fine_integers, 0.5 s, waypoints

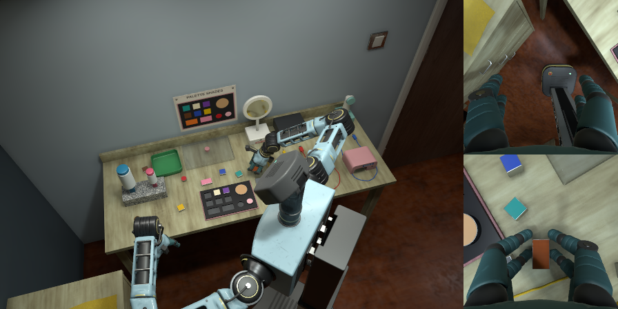R 400 -402 30, 38 10 -92, 26 -97 0, 22, tips 19 -20 131, 19 18 130, -19 22 131, -19 -22 131. L 407 240 248, 0 0 -100, 0 -100 0, 112, tips 19 66 131, 19 -66 131, -19 -66 131, -19 66 131. Base. Camera -125 524 1440, 36 -52 -78, -85 -52 -5
39967,-40201,3001,-30013,-3958,-6100,2197,1857,-1979,13095,1857,1838,13021,-1857,2232,13111,-1857,-2201,13099,40666,23989,24817,31413,5,-41,11170,1857,6610,13105,1857,-6606,13105,-1857,-6606,13105,-1857,6612,13102,0,0,0

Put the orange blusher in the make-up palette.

41076,-34148,6775,-29585,-5458,-6015,2558,1857,-2038,13077,1857,2125,13058,-1857,2124,13076,-1857,-2053,13073,40647,23994,24825,31411,6,-20,11170,1857,6610,13105,1857,-6606,13105,-1857,-6606,13105,-1857,6612,13102,1,1,0
